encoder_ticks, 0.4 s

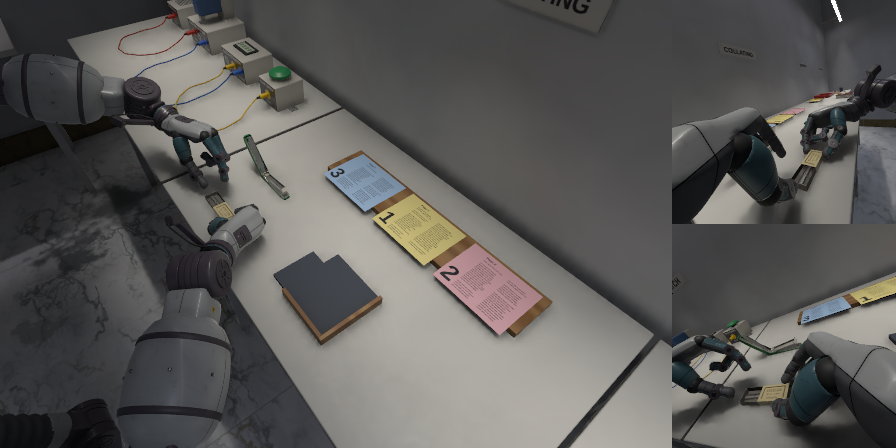R joints 26 17 -49 108 6 -36 82, 543 200 799, 6 84 -55, 100 -7 -1, 15, tips 22 34 153, 23 83 154, 9 55 81. L joints 30 65 -36 94 139 -45 -69, 564 315 827, -5 -59 -80, -65 63 -43, 24, tips 21 -27 153, 22 -89 155, 9 -54 93. Torso joints 513. Base. Camera 366 -424 1453, 41 53 -75, 79 -61 0
2346,2246,1491,3273,2111,1636,2983,15,22,34,153,23,83,154,9,55,81,2386,2786,1638,3116,3631,1536,1267,24,21,-27,153,22,-89,155,9,-54,93,513,0,0,2048

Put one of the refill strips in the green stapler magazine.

2346,2246,1490,3273,2112,1637,2983,0,22,38,152,23,79,153,9,55,82,2437,2742,1639,3070,3579,1401,1144,25,22,-26,153,22,-89,155,9,-54,93,513,0,0,2048
